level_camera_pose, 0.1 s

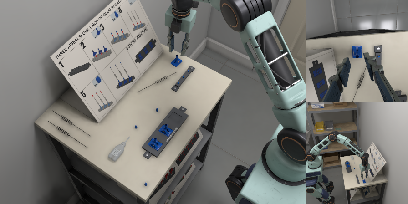R 92 1000 909, -1 100 -1, 91 1 -42, 36. Base. Camera 1084, 0 83 55, 100 0 0
R523750477499600499591501458036 B500500500

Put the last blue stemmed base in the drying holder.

R523753477499600500591501458026
